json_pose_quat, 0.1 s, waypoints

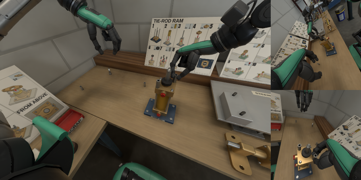R 467 21 1043, -26 20 -94, 59 81 1, 4, tips 9 37 122, 24 53 124, 7 59 126, -9 40 60, -21 39 55. L 436 290 1123, 1 -1 -100, -35 94 -1, 40, tips 15 -20 125, 23 -74 125, 6 -75 126, -10 -41 66, -22 -39 60. Base. Head 24 36. Camera 152 36 1257, 63 33 -71, 40 -91 -7
{"right": {"position": [0.467, 0.021, 1.043], "rotation": [0.157, -0.307, -0.937, -0.055], "gripper": 0.004, "thumb": [0.009, 0.037, 0.122], "index": [0.024, 0.053, 0.124], "middle": [0.007, 0.059, 0.126], "ring": [-0.009, 0.040, 0.060], "little": [-0.021, 0.039, 0.055]}, "left": {"position": [0.436, 0.290, 1.123], "rotation": [0.003, -0.178, 0.984, -0.003], "gripper": 0.040, "thumb": [0.015, -0.020, 0.125], "index": [0.023, -0.074, 0.125], "middle": [0.006, -0.075, 0.126], "ring": [-0.010, -0.041, 0.066], "little": [-0.022, -0.039, 0.060]}, "base": [0.000, 0.000, 0.000], "head": [0.420, 0.630]}

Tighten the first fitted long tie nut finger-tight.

{"right": {"rotation": [0.147, -0.453, -0.876, -0.080], "gripper": 0.000, "thumb": [0.022, 0.061, 0.112], "index": [0.020, 0.042, 0.119], "middle": [0.005, 0.040, 0.116], "ring": [-0.010, 0.040, 0.058], "little": [-0.021, 0.039, 0.053]}, "left": {"position": [0.437, 0.290, 1.122], "rotation": [0.003, -0.185, 0.983, -0.003], "thumb": [0.015, -0.019, 0.125], "index": [0.023, -0.074, 0.126], "little": [-0.022, -0.039, 0.059]}, "base": [0.000, 0.000, -0.001], "head": [0.420, 0.615]}
